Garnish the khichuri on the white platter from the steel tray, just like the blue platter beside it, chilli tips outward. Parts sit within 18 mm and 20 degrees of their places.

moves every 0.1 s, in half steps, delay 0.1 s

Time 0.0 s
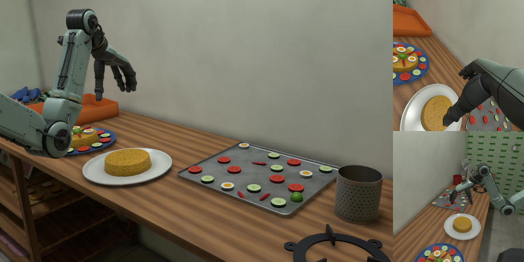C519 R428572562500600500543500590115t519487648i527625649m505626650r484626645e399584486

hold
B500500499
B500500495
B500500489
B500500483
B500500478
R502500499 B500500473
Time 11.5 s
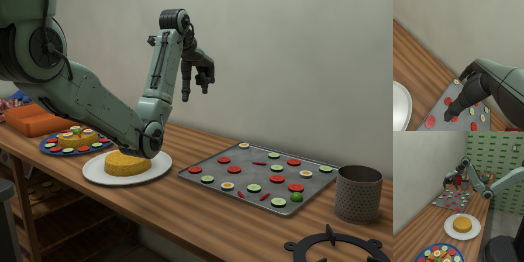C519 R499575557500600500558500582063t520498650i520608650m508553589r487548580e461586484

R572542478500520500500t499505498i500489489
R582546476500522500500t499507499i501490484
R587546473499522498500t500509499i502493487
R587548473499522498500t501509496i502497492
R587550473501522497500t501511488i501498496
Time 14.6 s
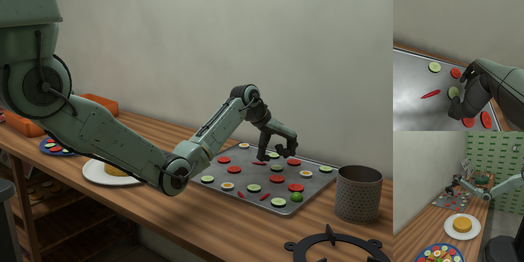C519 R561629538500600500595500530028t522524629i522589630m508553590r487548580e477604468

hold
R501520497501500497500
R502536495501502497500
R502536495
R502524499
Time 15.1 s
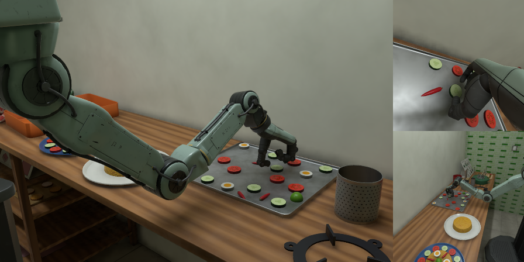C519 R561634537501600500596499529028t522524629i522589630m508553590r487548580e476605467

R500518500
R500512500
hold
hold
hold
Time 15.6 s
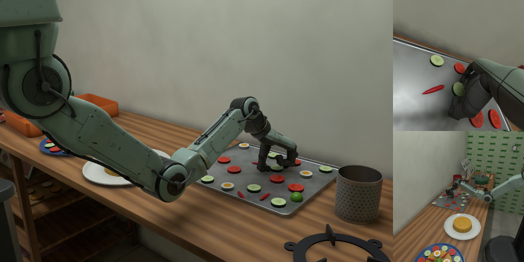C519 R561637537501600500596499529028t522524629i522589630m508553590r487548580e475607466

R500504500
R500508500
hold
hold
R500500500t500504500i500497501
R500496500499500503500t500505500i500496501
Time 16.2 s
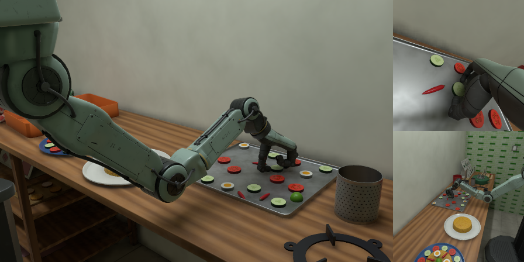C519 R561638537501600501596499529028t522524629i522589630m508553590r487548580e475607466

R500494500i500495500
Rt500504500i500495500
hold
hold
Rt500499499i500498499m500500499r500500499
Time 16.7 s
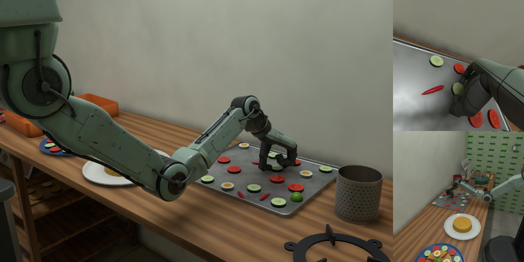C519 R561637537500600500596500529020t522529629i523583631m508553590r487548580e476606466

Rm500500497r500500497
Rt501500499m500500496
R498492501r500501497
R494484501m500500498
R477478507t500501500i500498500m500500498
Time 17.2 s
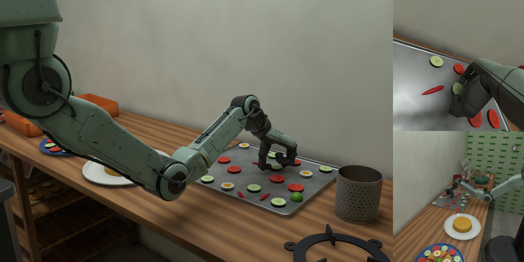C519 R561636537500600500596500529021t523528628i523582630m508553586r487549576e476606466

R456478516497498499500r500500499
R433478523495496498500
R416478530495494498500
R405480533496494500500
R400482533496496500500
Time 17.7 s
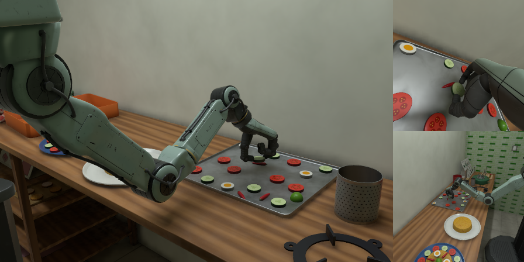C519 R545630543502600498595499532020t523528629i523582631m508553584r487549575e469608469

R398482534496496500500
R397484535496494500500
R397484535495494498500
R397484535493494499500
R397486535
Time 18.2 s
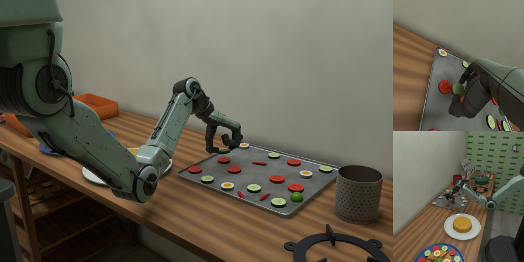C519 R517625552504600494593499536020t523528629i523582631m508553584r487549575e456611474

R398486537496496500500
R398486534496494500500
R398486534496494500500
R397490535495494498500
R397492535495494498500
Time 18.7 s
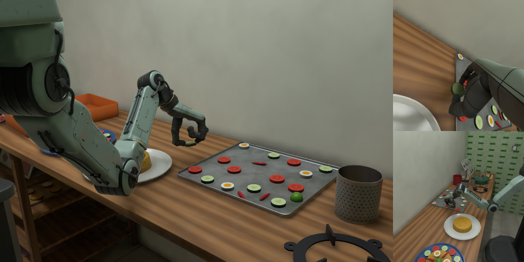C519 R488621562505599490591499541020t523528629i523582631m508553584r487549575e443610480

R397494535496496500500
R399494536496496500500
R398498534496494500500
R398502534497494499500
R400506533496494497500
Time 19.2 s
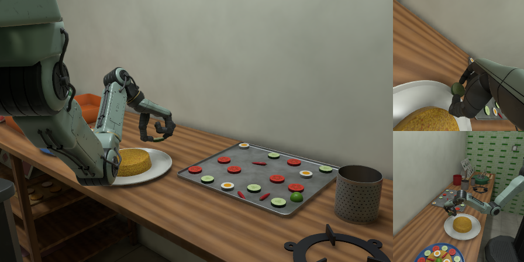C519 R460620571507599486589500545020t523528629i523582631m508553584r487549575e429606487

R406514531495494498500
R418522529496496500500
R433532523497496499500
R454540515499496498500
R475546508500496500500
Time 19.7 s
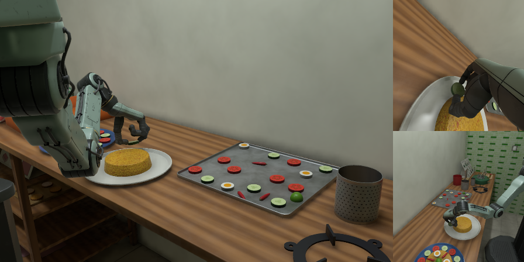C519 R438626579511598482587500549020t523528629i523582631m508553584r487549575e417602491

R490544503
R498536501
R500524500
R500514500500500500500
hold
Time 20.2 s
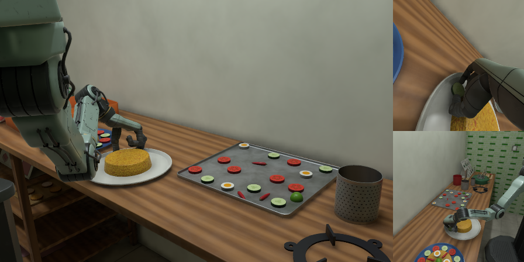C519 R435636579511598482586500550020t523528629i523582631m508553584r487549575e415604489

R502502499
hold
hold
R500498500
Ri500499500
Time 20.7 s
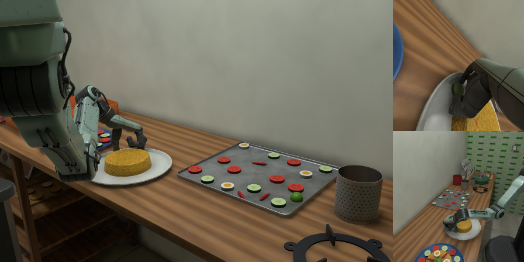C519 R435636579511598482586500550020t523528629i523582631m508553584r487549575e416604489

R500498500t500499500i500501500
hold
Rt500498500i500501500
Rt500497500i500504500m500500501r500500501
Rt499495500i499506499m500500503r500499503
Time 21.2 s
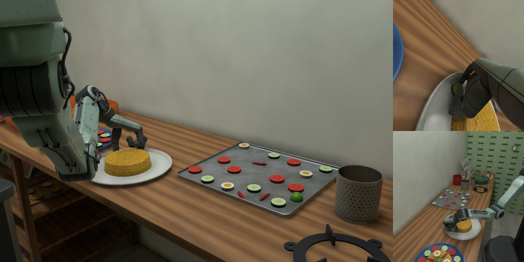C519 R435636579511598482586500550022t523527629i523583631m508553584r487549575e416604489

Rt499497500m500500504r500499504
Rm500500504
R500494500i500501500
R500486500r500500501
R502470499500496500500
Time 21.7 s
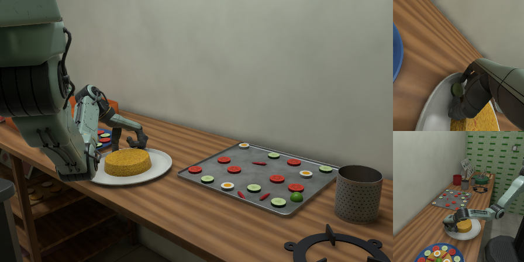C519 R435635579511598482586500550029t522523629i522589630m508553589r487548579e415604489

R504454495501490502500
R523446484504486503500
R544448468504482503500
R562458454501480502500
R577470444501480502500
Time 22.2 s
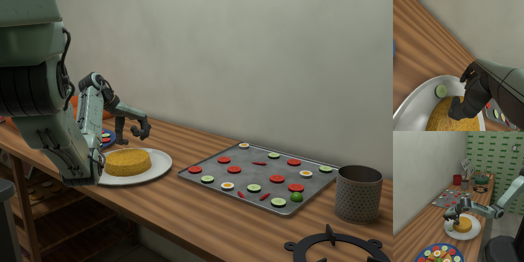C519 R442622575511598486580500561029t522523629i522589630m508553589r487548580e419606487

R583484439502478504500
R585492438502478504500
R585496438504480503500
R583500439504480503500
R583504439501480502500
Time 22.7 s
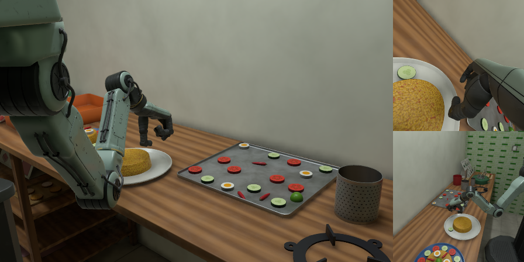C519 R465619558511599491565499576029t522523629i522589630m508553589r487548580e432617474

R585506438499480503500
R585508438502480504500
R583510439502480504500
R583512439502480504500
R583512439502480504500
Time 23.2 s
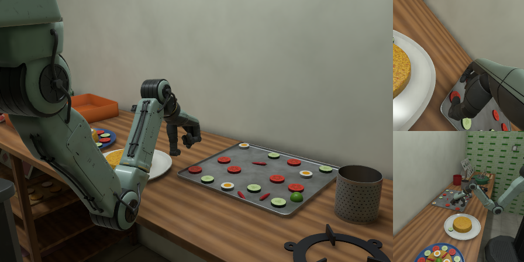C519 R488621541509599495549500587029t522523629i522589630m508553589r487548580e445623461

R583512439502480504500
R583512439502480504500
R583512439500480504500
R583512439500480504500
R584512441502480504500
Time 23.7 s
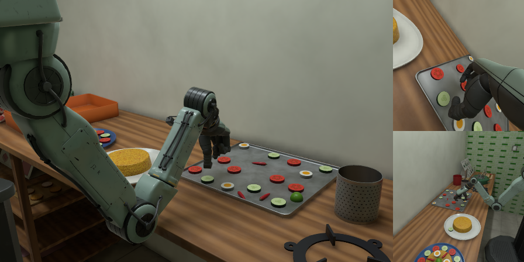C519 R511624524506600498530500595029t522523629i522589630m508553589r487548580e457624450

R584514441501480502500
R579516444499480503500
R574516446500480504500
R564516454500480504500
R551516463500480504500
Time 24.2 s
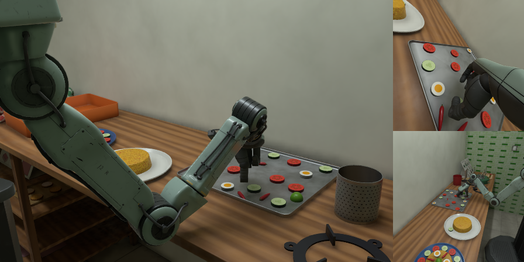C519 R533629509502600500511500599029t522523629i522589630m508553589r487548580e471620443

R529516478499482503500
R512514492500486500500
R504510498
R500504500500498500500
hold
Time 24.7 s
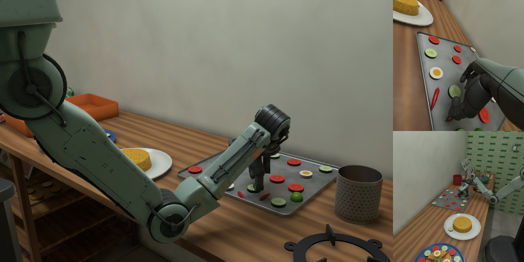C519 R539632505500600500498500600029t522523629i522589630m508553589r487548580e477618441

hold
R499514503498496501500
R499528507498490501500
R498524505
R499512503
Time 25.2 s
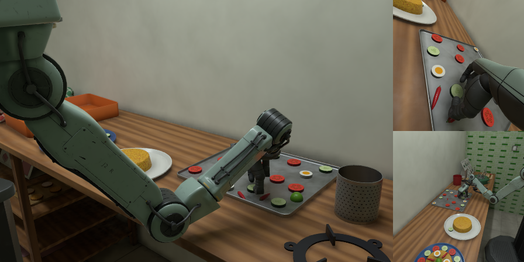C519 R538636506500600500494500600029t522523629i522589630m508553589r487548580e477617441

R499504503
R498500505
R500500509
R500500509
R501500502
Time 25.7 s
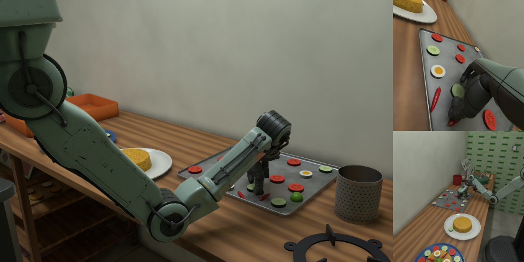C519 R538637507500600500494500600029t522523629i522589630m508553589r487548580e477617442

R500500496
hold
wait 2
Rt500503500i500497500
Rt501504500i501495500
hold
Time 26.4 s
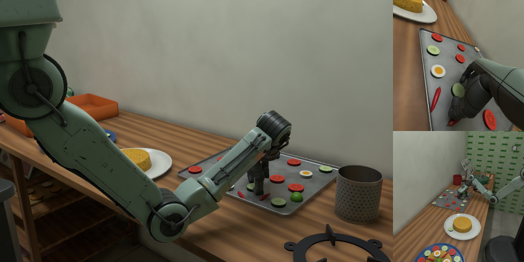C519 R538637507500600500494500600027t522524629i522588630m508553589r487548580e477618442

Rt500504500i500495501
Rt500504500
Ri500497500
Rt500499499i500499499
Rt500499499i500498499m500500498r500500498
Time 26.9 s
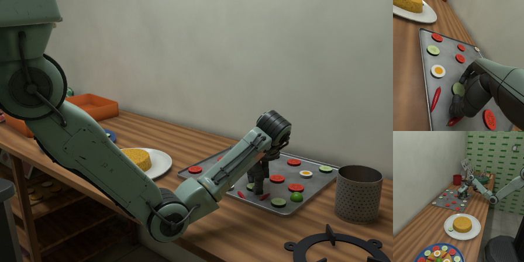C519 R538637507500600500494500600020t522528629i523583631m508553589r487548580e477618442

Rt500501499i500497499m500500497r500500497
R499500498m500500496
Rr500501497
hold
Rm500500499
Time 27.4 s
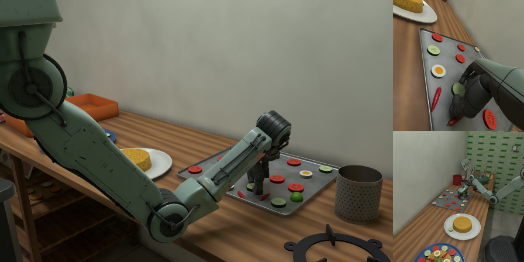C519 R538637507500600500494500600020t522528629i523582631m508553585r487549576e477618442

hold
hold
R500492500
R495484503
R479478511
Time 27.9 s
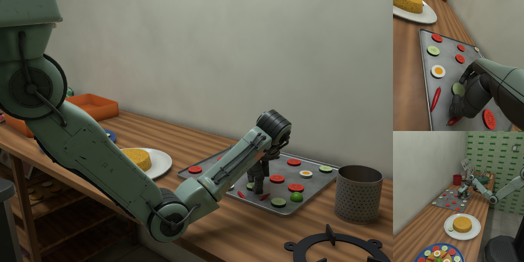C519 R538636507500600500494500600020t522528629i523582631m508553584r487549575e477617442

R461476520501500497500
R439474529
R422474536500502496500
R414476542500502496500
R406478544501502497500
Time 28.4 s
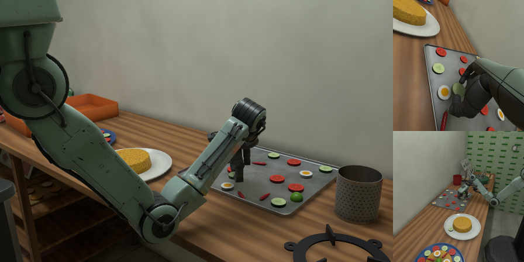C519 R523629514503600500495500600020t522528629i523582631m508553584r487549575e470620444

R406478544501500497500
R406480544501500497500
R405480547501502497500
R405482547501502497500
R404482545500500496500
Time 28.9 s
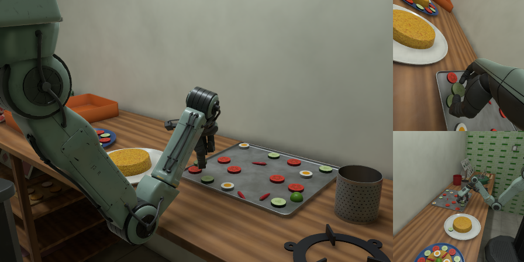C519 R497623527507600501496500600020t522528629i523582631m508553584r487549575e458624449

R404482545
R406482544499502498500
R407482546501502497500
R405484547501500497500
R404486545501500497500
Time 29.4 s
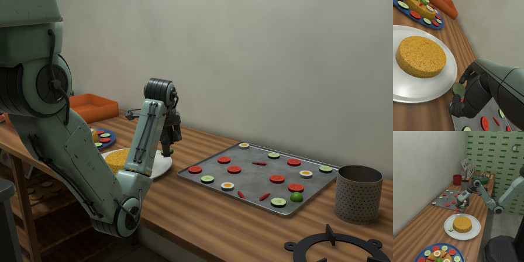C519 R470619539511599500498500600020t522528629i523582631m508553584r487549575e446625456

R404488545501502497500
R404488545503502496500
R404490545502500495500
R404496545500500496500
R402502546501502497500
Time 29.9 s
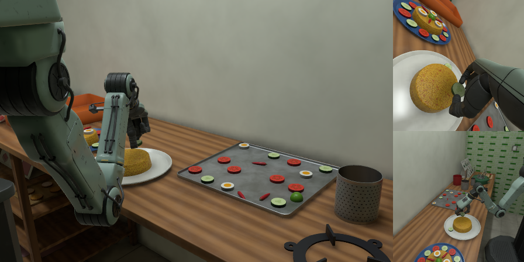C519 R444616552515599500499500600020t522528629i523582631m508553584r487549575e434623464

R405506547501502497500
R410516544501500497500
R416526539500500496500
R431538531502502495500
R449548524
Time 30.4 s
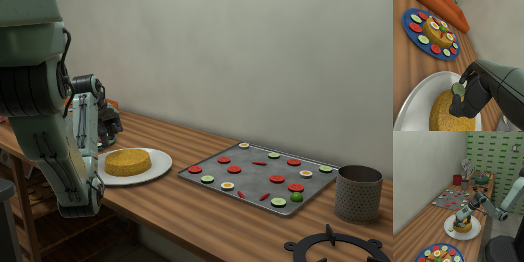C519 R419620564519598499501501600020t522528629i523582631m508553584r487549575e420620470

R471554513502500499500
R489554506502500499500
R500546500
R502536499
R502524499500500500500
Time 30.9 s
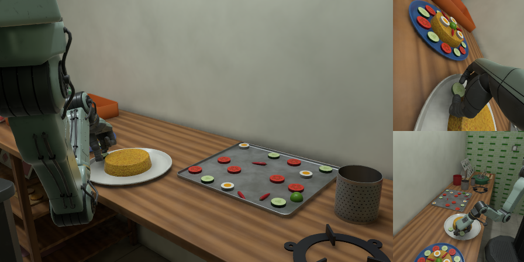C519 R414633566521598500501500600020t522528629i523582631m508553584r487549575e417622465

R502514499
R500506500
R500502500
hold
hold
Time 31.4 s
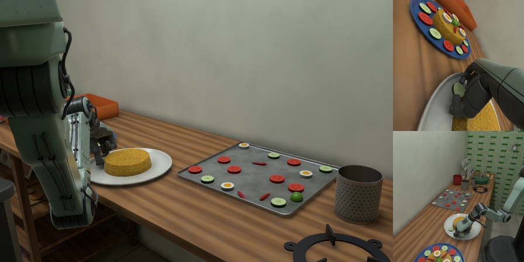C519 R414636566521598500501500600020t522528629i523582631m508553584r487549575e417623463

R502498499i500499500
Rt500501500i500499500
R500498500t500499500i500501500
hold
Rt500498500i500501500
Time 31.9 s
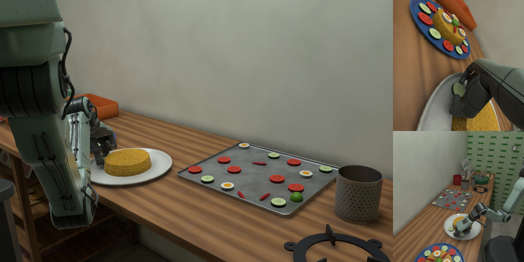C519 R414636566521598500501500600021t522528629i523583631m508553584r487549575e417623463

Rt500498500i500503500m500500501r500500501
Rt500495500i499506500m500500503r500499502
Rt500497500m500500504r500499503
Rr500499503
Rm500500502
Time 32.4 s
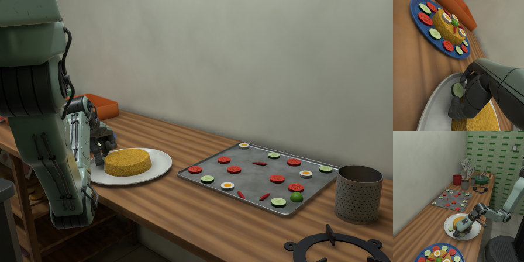C519 R414636566521598500501500600028t522523629i522589631m508552588r487548577e417623464

R500492500r500500502
R500482500m500500501
R504466498
R511452494501502502500
R533446481
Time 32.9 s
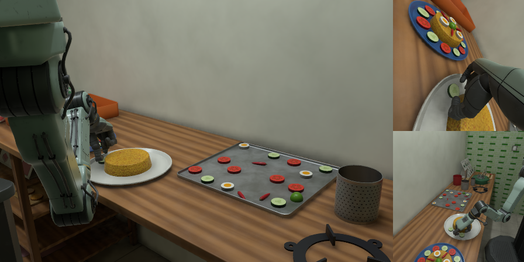C519 R414630566521598500501500600029t522523629i522589631m508552589r487548580e417622465

R560450464499502503500
R579462452498502505500
R590474447
R594486442499504503500
R594492442499504503500
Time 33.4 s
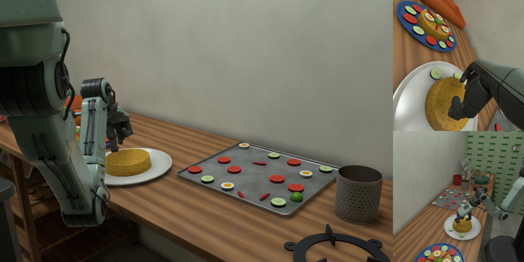C519 R433620555517598500503499600029t522523629i522589631m508553589r487548580e425623464

R595496444497504504500
R597500443497504504500
R597502443499502503500
R594504442499502503500
R594504442499504503500
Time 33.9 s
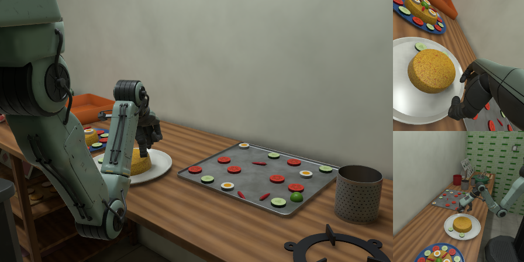C519 R459619539514599500506499600029t522523629i522589631m508553589r487548580e436627456

R595506444499504503500
R595508444499502503500
R592508443499502503500
R592510443499504503500
R593510445499504503500
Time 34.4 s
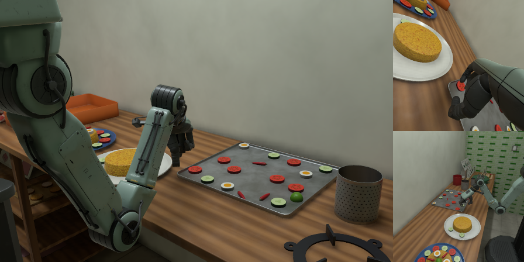C519 R485621523510599500509499600029t522523629i522589631m508553589r487548580e447628447

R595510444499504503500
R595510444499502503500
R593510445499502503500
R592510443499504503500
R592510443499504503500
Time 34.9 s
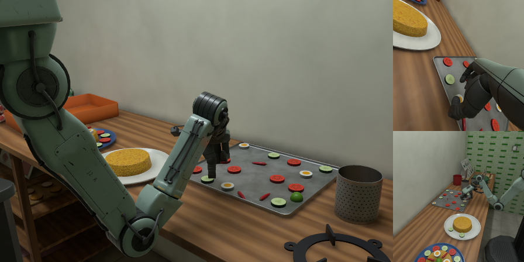C519 R508624509507600500511500599029t522523629i522589631m508553589r487548580e458627441

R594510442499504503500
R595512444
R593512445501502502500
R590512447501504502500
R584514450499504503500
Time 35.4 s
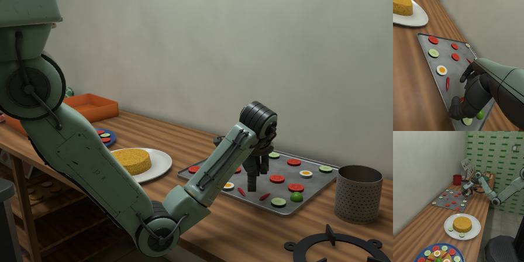C519 R537627492503600500514500599029t522523629i522589631m508553589r487548580e471622435

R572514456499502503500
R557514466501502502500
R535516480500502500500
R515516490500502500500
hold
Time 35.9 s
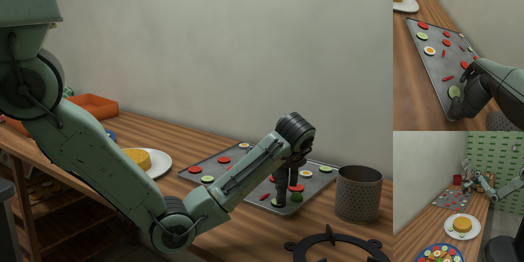C519 R552632483500600500516500599029t522523629i522589631m508553589r487548580e481617431

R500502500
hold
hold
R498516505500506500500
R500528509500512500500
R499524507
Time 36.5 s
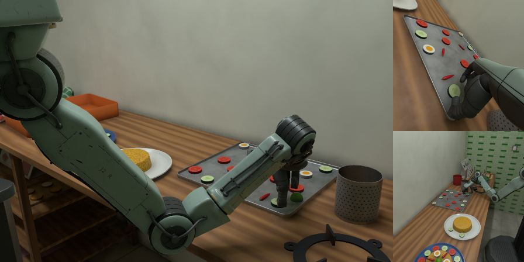C519 R552634483500600500518500598029t522523629i522589631m508553589r487548580e480618431

R499512503
R501504502
R502502504
R502500508
R502500512
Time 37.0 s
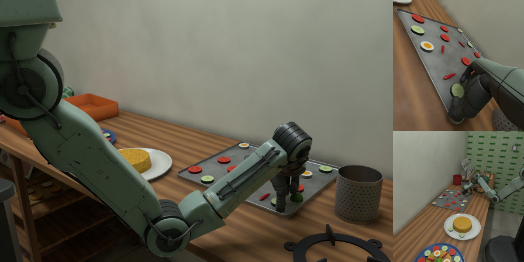C519 R553637484500600500521500598029t522523629i522589631m508553589r487548580e478619431

R502500512
R502500508
R500498500
R497498495
hold
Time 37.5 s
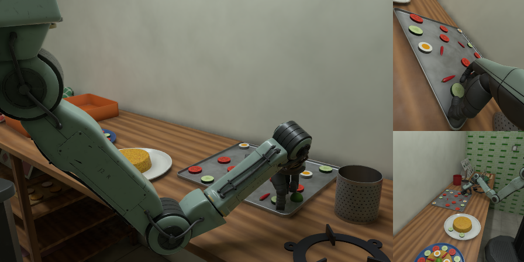C519 R553637486500600500521500598029t522523629i522589631m508553589r487548580e479619432

hold
hold
Rt500502500i500498500
Rt500504500i500496500
Rt500505500i500496500
Rt500505500i501495500
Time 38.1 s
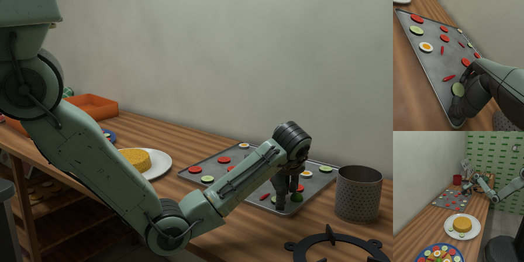C519 R553637486500600500521500598025t522526629i522586631m508553589r487548580e478619432

Ri501495500
hold
Rt500499499i500499499
Ri500499499m500500498r500500498
Rt501501499i500498499m500500497r500500497
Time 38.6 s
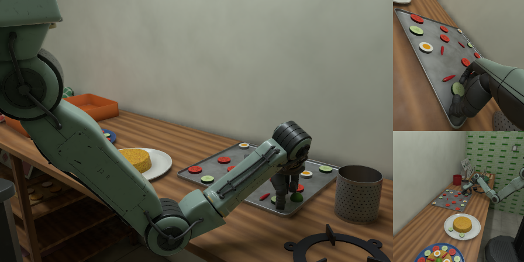C519 R553637486500600500521500598021t522528629i523583631m508553589r487548580e478619432

Rm500500496r500500497
Rr500501497
Rm500500498
hold
Rt499501500
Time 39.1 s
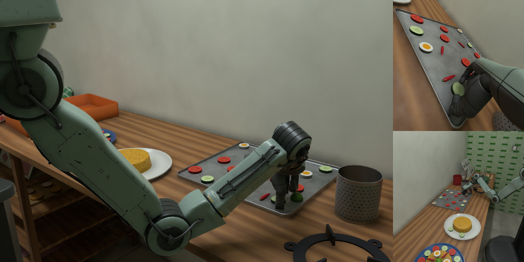C519 R553637486500600500521500598020t523528629i523582630m508553585r487549575e478619432

hold
R500496500
R500488500
R490480503501498497500
R475472508500492496500
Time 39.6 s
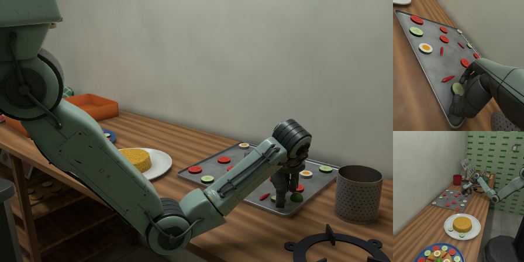C519 R553635486501600501521499598020t522529629i523582631m508553585r487549575e479619432

R453470518502486495500
R433470528501482493500
R418474533501478493500
R408476536502476495500
R402480537503476494500
